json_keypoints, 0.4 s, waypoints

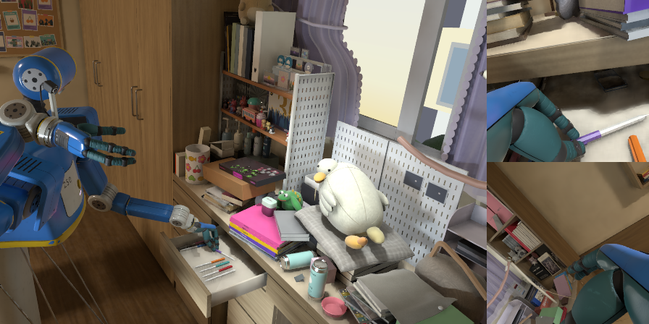R 364 -346 724, 93 34 -16, 32 -94 -12, 96, tips 15 -12 123, 21 106 124, 4 106 125. L 598 273 15, 38 -32 -87, -65 -76 0, 0, tips 16 -35 124, 17 -53 126, 6 -44 67. Base. Camera 523 -1159 1034, 11 91 -39, 99 -9 6
{"right": {"points": [252.4, -385.9, 743.9, 345.2, -291.1, 731.1, 382.2, -400.2, 717.3], "thumb": [15.0, -12.0, 123.1], "index": [21.2, 105.6, 124.3], "middle": [4.0, 106.3, 125.3]}, "left": {"points": [552.2, 311.2, 118.9, 591.1, 265.3, 14.5, 604.0, 280.6, 14.6], "thumb": [16.0, -34.6, 124.3], "index": [17.0, -53.4, 125.8], "middle": [6.4, -43.6, 66.9]}, "base": [0.0, 0.0, 0.000]}

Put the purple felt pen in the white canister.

{"right": {"points": [252.7, -385.3, 743.9, 345.6, -290.6, 731.1, 382.5, -399.7, 717.4]}, "left": {"points": [528.0, 303.5, 151.9, 566.8, 257.6, 47.5, 580.1, 273.2, 47.6], "thumb": [16.3, -40.7, 123.2], "index": [17.0, -48.7, 123.9], "middle": [6.4, -44.6, 63.8]}, "base": [0.1, 0.0, 0.000]}
